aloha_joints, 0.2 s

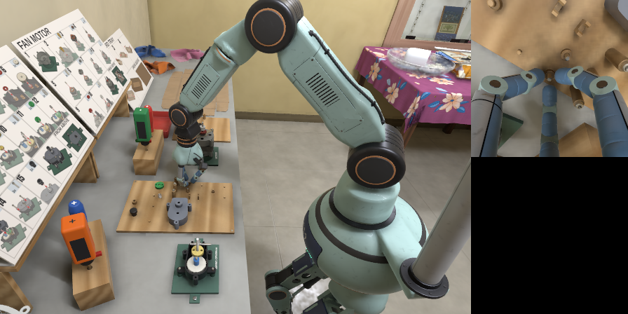R joints 24 35 105 6 33 -35, 429 -205 21, 0 0 -100, 100 10 0, 14, tips 0 -15 147, 14 8 147, -12 7 146. Torso joints 276. Base. Camera 357 527 671, -9 -80 -60, -100 5 8
[0.426, 0.617, 1.832, 0.109, 0.572, -0.612, 0.10, 0.000, -0.015, 0.147, 0.014, 0.008, 0.147, -0.012, 0.007, 0.146, 0.276, 0.000, 0.000, 0.000]

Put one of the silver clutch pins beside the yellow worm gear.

[0.425, 0.623, 1.831, 0.110, 0.566, -0.613, 0.09, 0.000, -0.015, 0.147, 0.014, 0.008, 0.147, -0.012, 0.007, 0.147, 0.276, 0.000, 0.000, 0.000]
